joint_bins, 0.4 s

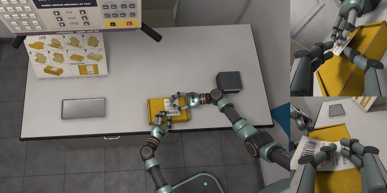R joints 30 -1 42 75 -60 -6, 640 -29 889, 40 85 -35, 89 -44 -6, 6, tips 0 -12 146, 12 11 146, -12 11 146. L joints 8 -2 69 87 -50 -55, 585 35 907, 61 -78 -16, -63 -35 -70, 20, tips 0 19 145, 12 -18 146, -12 -18 146. Torso joints 811. Base. Camera 307 305 2234, 30 -15 -94, -43 -90 1

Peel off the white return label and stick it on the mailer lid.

128 128 127 128 128 128 22 128 128 128 128 128 128 128 129 128 125 131 133 130 127 130 41 128 128 128 128 128 128 128 128 128 128 128 128 128
